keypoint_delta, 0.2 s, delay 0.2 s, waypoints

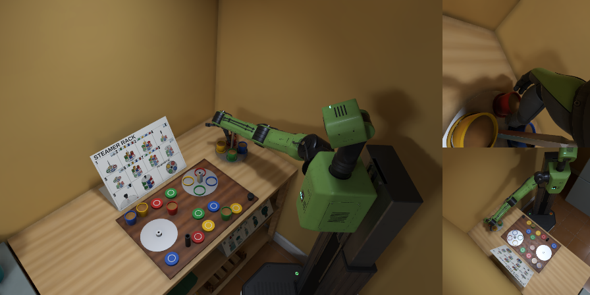R 113 1195 1356, 29 95 -11, 31 1 95, 61, tips 15 9 124, 23 85 126, 6 85 125, -10 40 66. Base. Camera 1259, 3 69 73, 100 -4 0

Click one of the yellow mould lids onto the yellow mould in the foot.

R460460449501500497499500507t499500500i501500500m500500500r500500500 B500500500
